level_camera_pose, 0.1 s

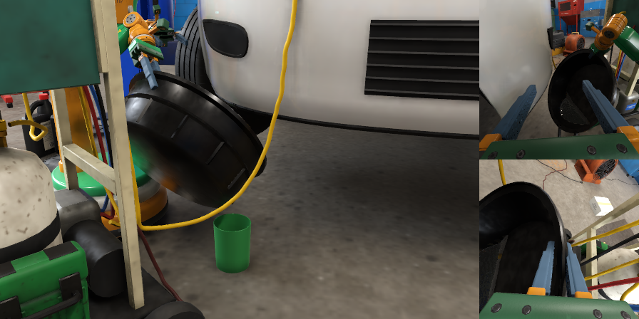R -206 180 1035, 35 62 -70, -63 -40 -66, 15. L -227 104 1452, 47 18 -87, -88 -1 -47, 80. Camera 720, 0 34 94, 100 0 0
R449545509535562430437460434015 L443526613547518413412499453080

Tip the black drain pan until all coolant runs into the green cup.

R448545509536563431436462433000
